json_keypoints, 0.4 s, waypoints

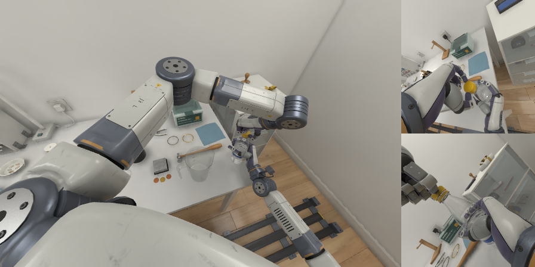R 543 31 113, 23 97 5, 97 -23 6, 28, tips 16 15 126, 20 63 124, 4 53 126, -12 54 120, -28 67 108. L 529 -2 205, -1 0 -100, -46 -89 0, 14, tips 13 -27 106, 18 -67 107, 6 -45 63, -10 -43 56, -22 -42 51. Base. Camera 120 30 634, 60 25 -76, 39 -92 0
{"right": {"points": [514.8, -85.9, 107.9, 519.5, 36.3, 111.9, 565.7, 25.1, 115.0], "thumb": [15.9, 15.1, 126.4], "index": [20.4, 62.6, 123.8], "middle": [3.8, 53.0, 125.7], "ring": [-12.3, 54.1, 120.5], "little": [-27.8, 67.0, 108.5]}, "left": {"points": [529.9, -1.5, 325.2, 521.4, -16.9, 205.3, 537.2, 13.3, 205.1], "thumb": [12.6, -26.9, 106.3], "index": [18.5, -67.2, 107.2], "middle": [6.4, -44.7, 63.0], "ring": [-9.9, -42.6, 55.8], "little": [-22.1, -42.0, 50.7]}, "base": [0.0, 0.0, 0.000]}

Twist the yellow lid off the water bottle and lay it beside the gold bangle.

{"right": {"points": [514.3, -84.3, 105.2, 526.3, 36.2, 109.7, 559.2, 28.0, 111.8], "thumb": [10.4, 34.2, 124.5], "index": [20.2, 51.8, 121.2], "middle": [3.8, 53.0, 124.7], "ring": [-11.3, 52.1, 119.5], "little": [-27.8, 63.5, 108.1]}, "left": {"points": [531.6, -3.9, 323.8, 533.8, -14.4, 203.9, 527.7, 4.7, 203.8], "thumb": [18.6, -45.9, 97.3], "index": [21.5, -46.2, 97.2], "ring": [-10.0, -42.8, 55.7], "little": [-21.4, -41.2, 51.4]}}
